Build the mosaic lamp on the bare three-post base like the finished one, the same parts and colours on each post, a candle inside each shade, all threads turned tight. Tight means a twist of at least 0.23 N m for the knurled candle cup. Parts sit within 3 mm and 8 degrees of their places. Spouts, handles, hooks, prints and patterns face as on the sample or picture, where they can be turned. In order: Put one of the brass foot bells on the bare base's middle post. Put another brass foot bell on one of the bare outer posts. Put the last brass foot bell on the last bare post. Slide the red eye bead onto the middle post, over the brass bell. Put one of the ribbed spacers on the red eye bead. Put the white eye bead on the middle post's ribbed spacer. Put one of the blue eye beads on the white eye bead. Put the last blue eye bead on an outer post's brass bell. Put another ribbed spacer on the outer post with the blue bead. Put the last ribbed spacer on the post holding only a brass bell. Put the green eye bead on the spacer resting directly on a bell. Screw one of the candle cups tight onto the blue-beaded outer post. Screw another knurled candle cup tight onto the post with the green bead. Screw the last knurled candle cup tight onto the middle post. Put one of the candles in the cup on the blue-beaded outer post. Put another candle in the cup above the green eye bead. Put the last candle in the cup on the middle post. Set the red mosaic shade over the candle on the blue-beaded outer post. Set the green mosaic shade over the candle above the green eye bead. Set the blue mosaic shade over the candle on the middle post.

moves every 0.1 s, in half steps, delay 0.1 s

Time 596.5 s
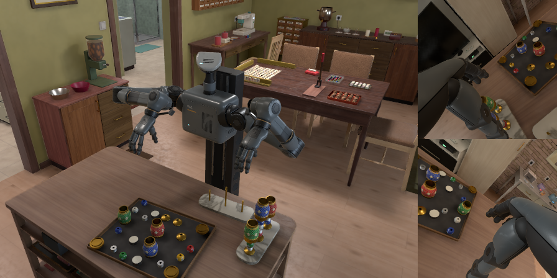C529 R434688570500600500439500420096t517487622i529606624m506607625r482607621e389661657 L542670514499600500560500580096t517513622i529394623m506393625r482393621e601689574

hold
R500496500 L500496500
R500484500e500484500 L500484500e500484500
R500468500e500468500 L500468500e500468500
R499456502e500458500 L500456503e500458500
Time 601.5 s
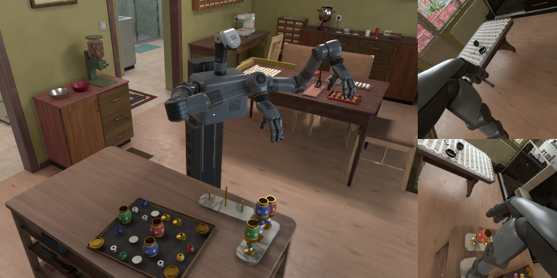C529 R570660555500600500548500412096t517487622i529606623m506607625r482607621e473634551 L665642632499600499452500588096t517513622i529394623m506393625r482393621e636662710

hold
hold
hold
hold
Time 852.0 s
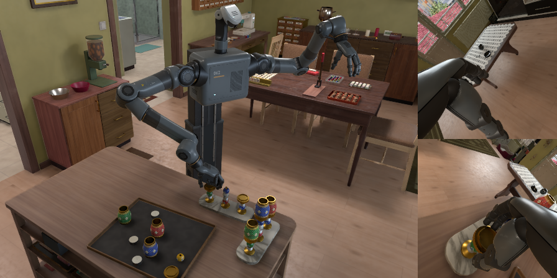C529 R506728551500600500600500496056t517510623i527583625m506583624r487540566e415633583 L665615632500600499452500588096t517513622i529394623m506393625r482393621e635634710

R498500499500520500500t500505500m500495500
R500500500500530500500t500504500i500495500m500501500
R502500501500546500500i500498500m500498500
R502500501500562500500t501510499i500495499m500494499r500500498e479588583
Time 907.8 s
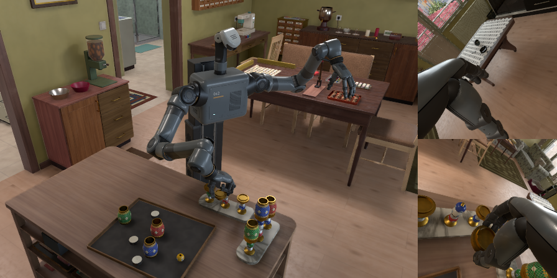C529 R518712519500600499587501549047t517514624i526578625m506577625r486543556e447690570 L666641632500600499452500588096t517513622i529394623m506393625r482393621e635661710

R515486548503464500500e489472486
R516486547503464500500e491472485
R516486547500464500500e493470484
R515488548500464500500e494472485
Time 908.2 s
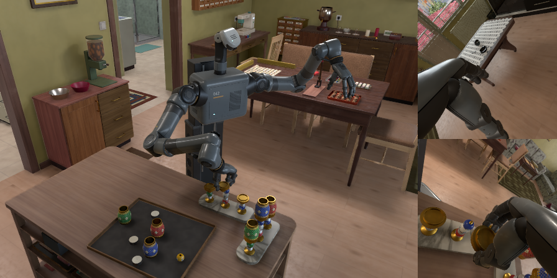C529 R521709529499600499570501571047t517514624i526578625m506577625r486543556e445684567 L666641632500600499452500588096t517513622i529394623m506393625r482393621e635661710

R513488547500466500500e496472486
R510492542501472498500e496472486
R509496536503482500500e491474492
R509500530e491486498
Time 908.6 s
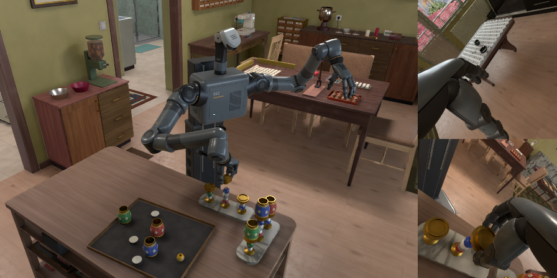C529 R524707538500600499554501584047t517514624i526578625m506577625r486543556e444679565 L666641632500600499452500588096t517513622i529394623m506393625r482393621e636661710

R503500518500498500500
hold
hold
R501500498
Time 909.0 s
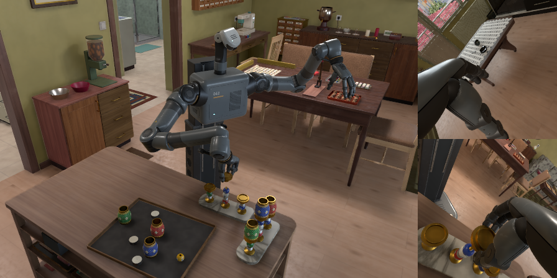C529 R524707541500600499553501585047t517514624i526578625m506577625r486543556e443677565 L666641632500600499452500588096t517513622i529394623m506393625r482393621e635661710

hold
Re509518505
Re515534510
Re518534510
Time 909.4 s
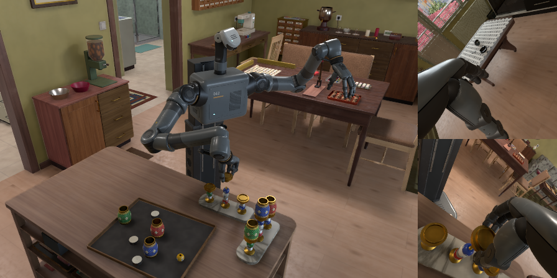C529 R525707541500600499553501585047t517514624i526578625m506577625r486543556e445681566 L666641632500600499452500588096t517513622i529394623m506393625r482393621e635661710

hold
hold
Rt501521497
hold
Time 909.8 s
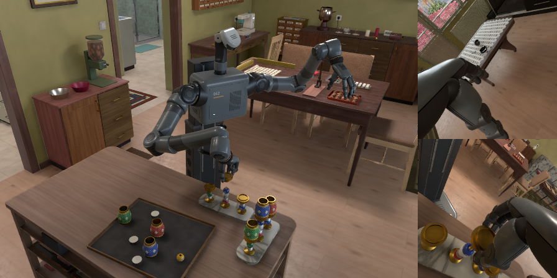C529 R525708541500600499553501585047t517514624i526578625m506577625r486543556e446683566 L666641632500600499452500588096t517513622i529394623m506393625r482393621e635661710

hold
R500500500
R500506500
R500510500e494496501
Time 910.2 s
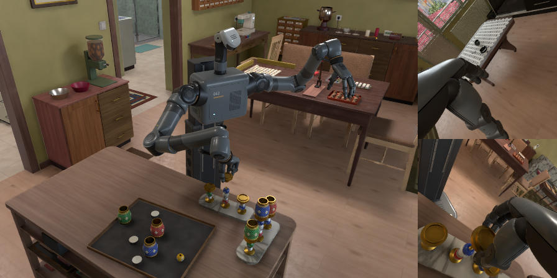C529 R525708541500600499553501585047t516514624i526578625m506577625r486543556e446683566 L666641632500600499452500588096t517513622i529394623m506393625r482393621e635661710

R500510500e493492499
R500510500e493492499
R501510498e493494499
R498510499e496496499
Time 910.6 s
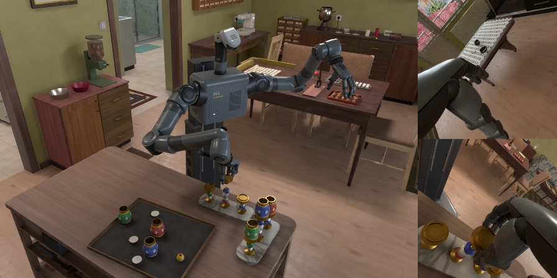C529 R525710541500600499553501585047t516514624i526578625m506577625r486543556e445682566 L666641632500600499452500588096t517513622i529394623m506393625r482393621e635661710

R500510500e496500502
R500512500
R500510500
R500510500
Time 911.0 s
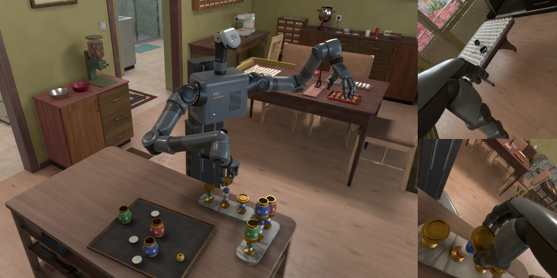C529 R525713541500600499553501585047t516514624i526578625m506577625r486543556e444682566 L666641632500600499452500588096t517513622i529394623m506393625r482393621e636661710

R500510500
R500510500
R500510500
R500512500
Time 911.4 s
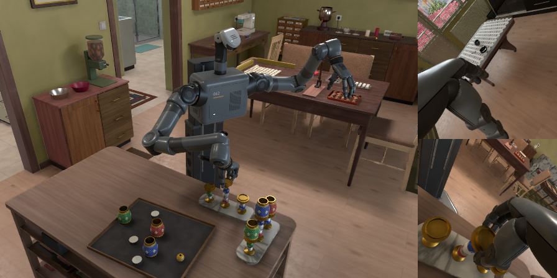C529 R525715541500600500553501585047t516514624i526578625m506577625r486543556e444683567 L666641632500600499452500588096t517513622i529394623m506393625r482393621e636661710

R500512500
R499508502
hold
R500500500
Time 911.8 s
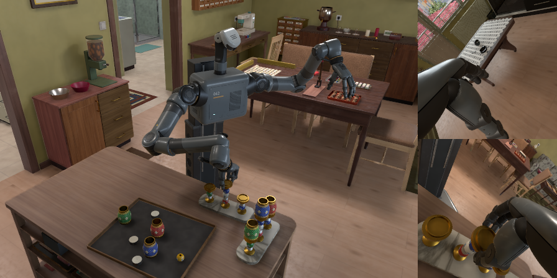C529 R525717540500600499553501585047t516514624i526577625m506577625r486543556e444683567 L666641632500600499452500588096t517513622i529394623m506393625r482393621e636661710

hold
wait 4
R499500502500506500500
R499500502500512500500
R500500500498520499500
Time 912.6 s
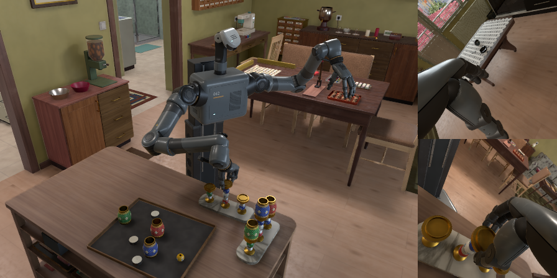C529 R525717541500600500557500582047t516513624i526577625m506577625r486543556e443684568 L666641632500600499452500588096t517513622i529394623m506393625r482393621e636661710

R500500500498524499500
R499500502500526500500
R500500500500522500500t504522497
R500500500500514500500
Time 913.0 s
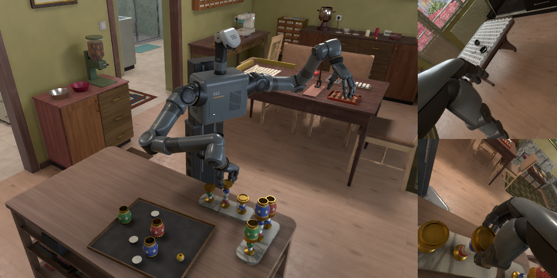C529 R525717541500600499569501572047t515513624i526577625m506577625r486543556e440684570 L666641632500600499452500588096t517513622i529394623m506393625r482393621e636661710

hold
hold
R499500502500514500500
R499500502500534500500
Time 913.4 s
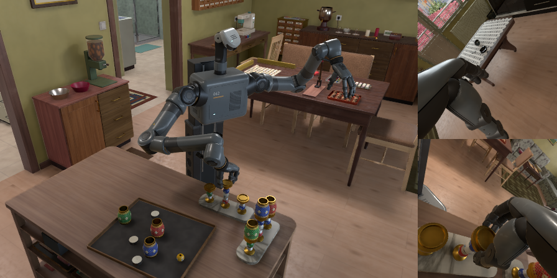C529 R525717541500600499575501566047t517513624i526577625m506577625r486543556e438684572 L666641632500600499452500588096t517513622i529394623m506393625r482393621e635661710

R499500502500556500500
R499500502500574500500
R497502500500586500500
R498502499500594500500
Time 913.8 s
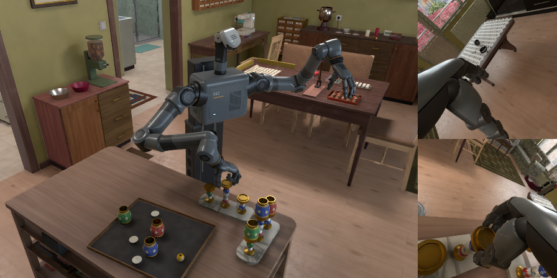C529 R525717540499600499598501520047t517514624i526578625m506577625r486543556e429685580 L666641632499600499452500588096t517513622i529394623m506393625r482393621e635661710

R499502502500596500500e470520553
R499502502500594500500
R499502502500594500500
R499502502500594500500
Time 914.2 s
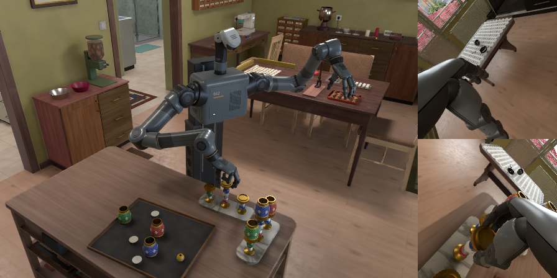C529 R525717540499600500591501459047t517514624i526578625m506578625r486543556e425688588 L666641632500600499452500588096t517513622i529394623m506393625r482393621e635661710

R499502502500596500500e540556517
R500502500500596500500
R500502500500596500500
R500502500499592502500
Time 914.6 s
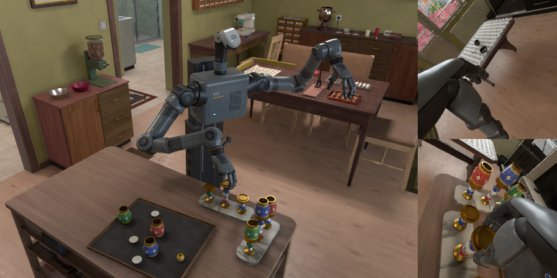C529 R525717540500600500541500409047t517514624i526578625m506578625r486543556e432699592 L666641632500600499452500588096t517513622i529394623m506393625r482393621e636661710

R500500500500580503500
R500500500502560501500
R499500502500534500500
Rt501521496
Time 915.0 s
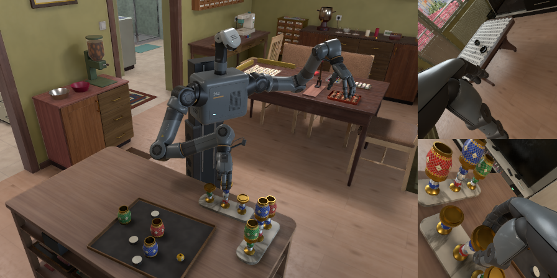C529 R524717540500600500490500401047t517514624i526578625m506578625r486543556e447707589 L666641632500600499452500588096t517513622i529394623m506393625r482393621e636661710

hold
hold
R500500500500498503500t501516498i499491499m500492498
R500500500500494503500t500505500i500497500m500497500
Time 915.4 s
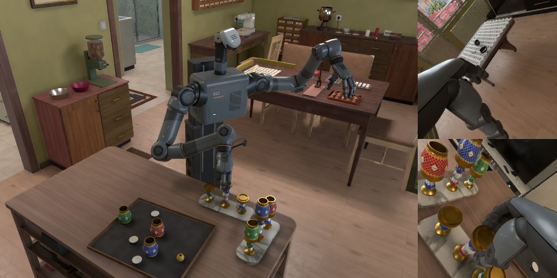C529 R524717540500600499488499401047t517514624i526578625m506578625r486543556e449708589 L666641632500600499452500588096t517513622i529394623m506393625r482393621e636661710

R500500500502486501500t500499500i500501500m500501500
R500500500502476501500t500499500i500501500m500501500
R500500500500452500500t500499500i500502500m500502500e449476505
R500500500501428498500t500498500i500502500m500502500
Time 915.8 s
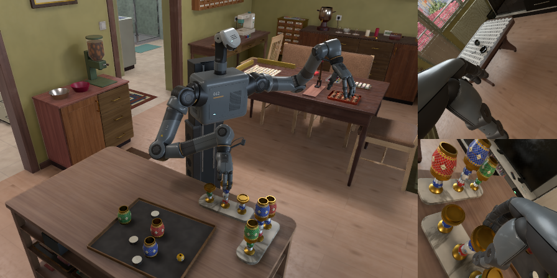C529 R525717540498600500503500400051t517512624i527580625m506579625r486543556e447707589 L666641632500600499452500588096t517513622i529394623m506393625r482393621e636661710

R499500502501410498500t500496500i500504500m500505500r500499502
R499500502501398498500t500497500r500499505
R499498502501394498500r500498508
R500498500500392497500
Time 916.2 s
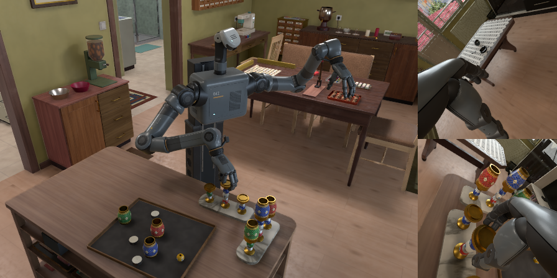C529 R524717541497600500574502432059t517509624i527583625m506584625r487541561e428694590 L665641632500600499452500588096t517513622i529394623m506393625r482393621e635661710

R501498498500392497500t500501500r500499505
R500498497501394498500r500500503e500456456
R500498497503394497500
R501496498503394497500
